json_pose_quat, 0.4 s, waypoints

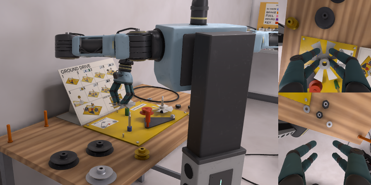R 365 -391 165, 0 0 -100, 76 -65 0, 39, tips 19 -28 131, 19 28 131, -19 28 131, -19 -28 131. L 307 210 167, -16 20 -97, 76 65 1, 20, tips 19 18 131, 19 -18 131, -19 -21 132, -19 21 131. Base. Camera -880 662 608, 87 -40 -30, -41 -91 2
{"right": {"position": [0.365, -0.391, 0.165], "rotation": [0.000, -0.910, -0.415, 0.001], "gripper": 0.039, "thumb": [0.019, -0.028, 0.131], "index": [0.019, 0.028, 0.131], "middle": [-0.019, 0.028, 0.131], "ring": [-0.019, -0.028, 0.131]}, "left": {"position": [0.307, 0.210, 0.167], "rotation": [0.117, -0.417, -0.900, -0.059], "gripper": 0.020, "thumb": [0.019, 0.018, 0.131], "index": [0.019, -0.018, 0.131], "middle": [-0.019, -0.021, 0.132], "ring": [-0.019, 0.021, 0.131]}, "base": [0.000, 0.000, 0.000]}

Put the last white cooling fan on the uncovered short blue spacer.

{"left": {"position": [0.297, 0.177, 0.142], "rotation": [0.118, -0.408, -0.904, -0.053], "thumb": [0.019, 0.019, 0.131], "index": [0.019, -0.019, 0.131], "middle": [-0.019, -0.004, 0.126], "ring": [-0.019, 0.004, 0.125]}}
